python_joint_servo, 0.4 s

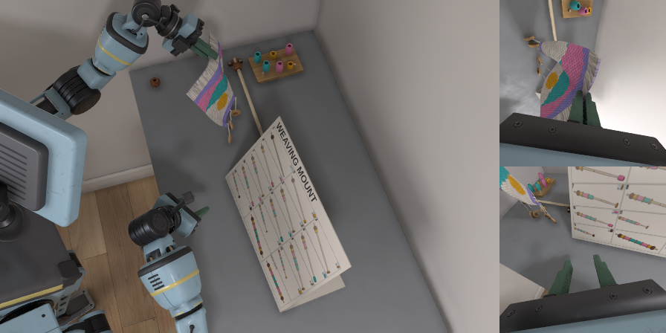R joints 109 37 -67 127 -133 88 63, 541 -91 132, 68 23 -70, 32 -95 0, 40. L joints 115 14 -13 57 -128 92 76, 754 203 289, 55 -55 -63, 59 -28 76, 3. Torso joints 307. Base. Camera 359 -580 1440, 25 36 -90, 86 -51 3
right.servo_j([1.910, 0.645, -1.177, 2.215, -2.321, 1.539, 1.094])
right.gripper.move(0.040)
left.servo_j([2.002, 0.240, -0.227, 0.988, -2.227, 1.612, 1.319])
left.gripper.move(0.003)
torso.move(0.307)
base.move(0.000, 0.000, 0.000)

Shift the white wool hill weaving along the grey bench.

left.servo_j([2.052, 0.212, -0.239, 0.874, -2.228, 1.563, 1.273])
left.gripper.move(0.000)
